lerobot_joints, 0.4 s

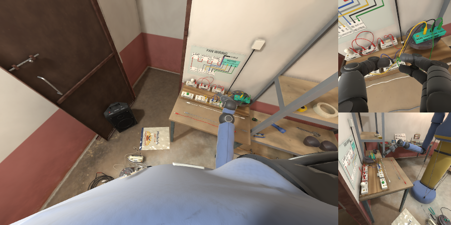R joints -6 5 18 117 9 -59 113, 706 -539 984, 72 -38 -59, -62 -74 -28, 21, tips 0 -22 159, 15 21 160, -15 21 160. Torso joints 933. Base. Camera 122 -12 1735, 53 -4 -84, -8 -100 0
{"j1.pos": -6.3, "j2.pos": 4.7, "j3.pos": 17.9, "j4.pos": 116.9, "j5.pos": 9.2, "j6.pos": -58.9, "j7.pos": 113.4, "grip.pos": 14, "thumb_x.pos": 0.0, "thumb_y.pos": -22.2, "thumb_z.pos": 158.8, "index_x.pos": 15.2, "index_y.pos": 20.8, "index_z.pos": 160.3, "middle_x.pos": -15.2, "middle_y.pos": 21.1, "middle_z.pos": 160.3, "t1.pos": 932.7, "forward.pos": 0.0, "left.pos": 0.0, "turn_left.pos": 0.0}

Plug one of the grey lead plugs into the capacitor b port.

{"j1.pos": -3.0, "j2.pos": 10.4, "j3.pos": 2.9, "j4.pos": 118.1, "j5.pos": 27.4, "j6.pos": -79.3, "j7.pos": 119.5, "grip.pos": 14, "thumb_x.pos": 0.0, "thumb_y.pos": -22.6, "thumb_z.pos": 159.2, "index_x.pos": 15.2, "index_y.pos": 21.5, "index_z.pos": 160.4, "middle_x.pos": -15.2, "middle_y.pos": 21.7, "middle_z.pos": 160.5, "t1.pos": 932.5, "forward.pos": 0.0, "left.pos": 0.0, "turn_left.pos": 0.0}
